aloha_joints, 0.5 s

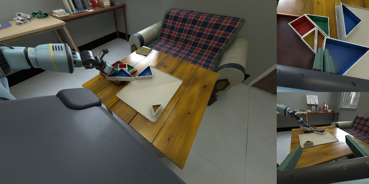R joints 44 33 23 117 112 -79 119, 469 -280 897, 36 93 -7, 91 -33 27, 110. L joints 113 93 -99 110 -111 27 21, 521 502 717, 68 -11 -73, -14 -99 2, 3. Torso joints 252. Base. Head 40 52. Camera 218 48 1145, 47 40 -79, 64 -77 0
[1.979, 1.628, -1.731, 1.925, -1.945, 0.465, 0.370, 0.03, 0.763, 0.581, 0.396, 2.047, 1.958, -1.384, 2.071, 1.00, 0.252, 0.000, 0.000, 0.000, 0.698, 0.908]

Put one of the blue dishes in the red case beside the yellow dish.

[1.975, 1.581, -1.711, 1.626, -1.054, 0.549, -0.735, 0.00, 0.763, 0.581, 0.396, 2.047, 1.958, -1.384, 2.071, 1.00, 0.252, 0.000, 0.000, 0.000, 0.697, 0.908]
